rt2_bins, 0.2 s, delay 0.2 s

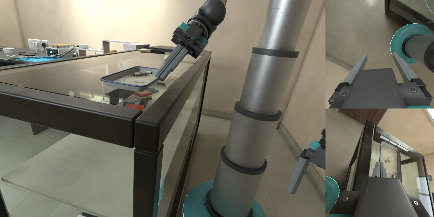R 342 -43 960, 73 21 -65, 61 -62 48, 1. L 79 236 716, 16 5 -99, -20 -98 -8, 78. Camera 546 327 1048, -46 -80 -38, -88 47 8

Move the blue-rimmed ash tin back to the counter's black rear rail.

0 127 128 125 128 128 128 255 128 128 128 128 128 128 6
